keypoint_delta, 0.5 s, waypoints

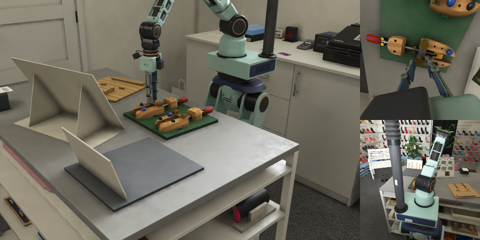R -115 566 1537, 1 100 1, -35 1 -94, 33. Base. Camera 638, 0 40 92, 100 -1 0

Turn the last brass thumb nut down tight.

R500500499494500482508500519 B500500500
